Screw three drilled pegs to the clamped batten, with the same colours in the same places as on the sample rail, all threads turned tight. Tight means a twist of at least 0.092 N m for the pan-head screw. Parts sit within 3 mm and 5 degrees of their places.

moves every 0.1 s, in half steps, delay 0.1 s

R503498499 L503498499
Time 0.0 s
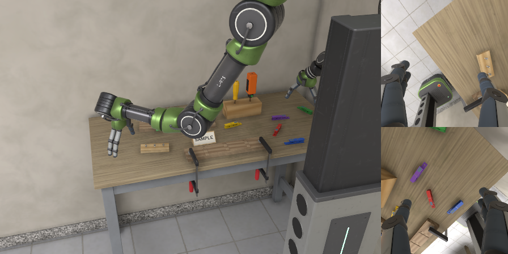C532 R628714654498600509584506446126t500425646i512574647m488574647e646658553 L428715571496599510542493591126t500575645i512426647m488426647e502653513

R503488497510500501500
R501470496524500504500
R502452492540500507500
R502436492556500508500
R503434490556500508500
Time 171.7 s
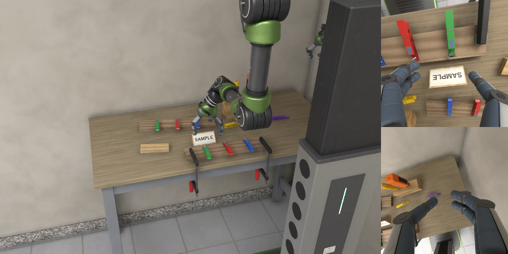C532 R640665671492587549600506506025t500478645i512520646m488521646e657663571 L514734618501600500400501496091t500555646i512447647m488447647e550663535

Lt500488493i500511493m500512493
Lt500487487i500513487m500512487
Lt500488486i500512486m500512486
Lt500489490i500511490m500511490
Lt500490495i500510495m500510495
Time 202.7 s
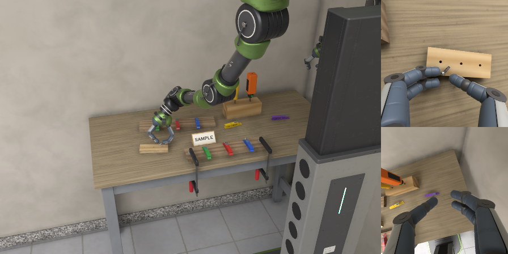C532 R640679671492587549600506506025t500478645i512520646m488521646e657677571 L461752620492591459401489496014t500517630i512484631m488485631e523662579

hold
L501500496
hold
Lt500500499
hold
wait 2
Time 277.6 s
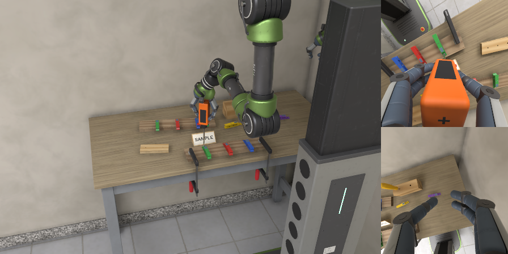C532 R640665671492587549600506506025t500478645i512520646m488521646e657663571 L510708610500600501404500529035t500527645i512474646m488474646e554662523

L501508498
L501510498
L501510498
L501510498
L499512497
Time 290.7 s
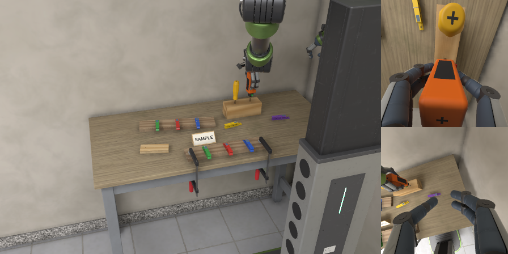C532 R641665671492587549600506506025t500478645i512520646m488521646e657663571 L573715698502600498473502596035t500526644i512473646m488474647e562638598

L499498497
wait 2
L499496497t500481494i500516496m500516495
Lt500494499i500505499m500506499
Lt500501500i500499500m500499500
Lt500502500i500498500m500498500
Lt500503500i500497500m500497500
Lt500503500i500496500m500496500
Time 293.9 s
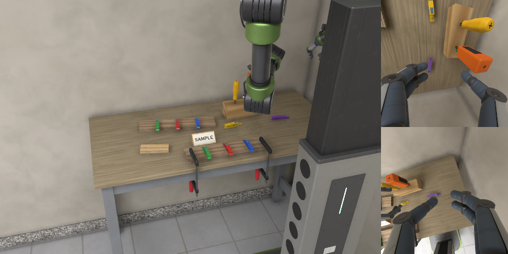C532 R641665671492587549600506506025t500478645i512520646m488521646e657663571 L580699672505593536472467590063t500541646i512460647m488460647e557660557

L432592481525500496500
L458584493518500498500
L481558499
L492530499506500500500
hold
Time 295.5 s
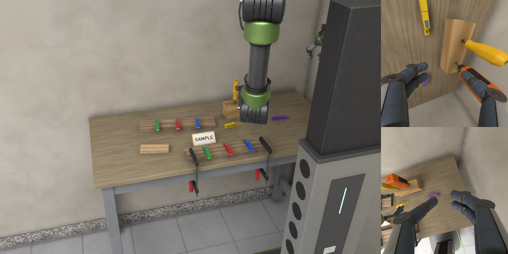C532 R641665671492587549600506506025t500478645i512520646m488521646e657663571 L569716670507587550472454584063t500541646i512460647m488460647e552663544

done
